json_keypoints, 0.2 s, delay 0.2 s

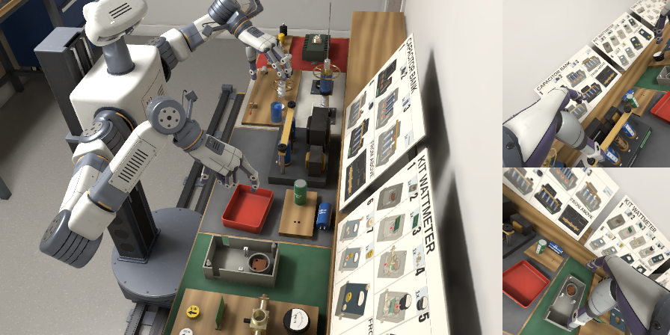R 439 -343 253, 0 0 -100, 100 0 0, 96, tips 15 -12 123, 24 105 124, 6 106 125, -10 40 66, -22 39 60. L 471 40 290, 29 -21 -93, -84 42 -35, 96, tips 15 12 123, 24 -105 124, 6 -106 125, -10 -40 66, -21 -39 60. Base. Camera 673 -1025 986, -18 70 -69, 98 19 -7
{"right": {"points": [439.5, -343.5, 373.4, 381.4, -343.4, 253.4, 497.4, -343.5, 253.4], "thumb": [15.1, -12.3, 123.0], "index": [23.9, 105.3, 124.4], "middle": [6.1, 106.3, 125.3], "ring": [-9.7, 40.1, 66.3], "little": [-21.6, 38.9, 60.1]}, "left": {"points": [436.5, 65.2, 402.1, 422.7, 64.7, 269.6, 519.9, 16.2, 310.4], "thumb": [15.1, 12.3, 123.0], "index": [24.0, -105.4, 124.3], "middle": [6.0, -106.2, 125.3], "ring": [-10.2, -40.2, 66.4], "little": [-21.5, -39.2, 59.5]}, "base": [0.0, 0.0, 0.000]}

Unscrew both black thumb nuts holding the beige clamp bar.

{"right": {"points": [439.4, -343.5, 373.6, 381.4, -343.4, 253.6, 497.4, -343.5, 253.6], "thumb": [14.9, -12.0, 123.1], "index": [23.1, 105.6, 124.3], "middle": [6.0, 106.3, 125.3], "ring": [-10.0, 40.5, 66.8], "little": [-21.6, 39.0, 60.2]}, "left": {"points": [429.2, 93.0, 378.5, 385.4, 101.0, 252.8, 495.7, 67.3, 265.9], "thumb": [15.0, 12.0, 123.1], "index": [23.1, -105.6, 124.2], "ring": [-10.2, -40.2, 66.3], "little": [-21.2, -39.3, 59.5]}}
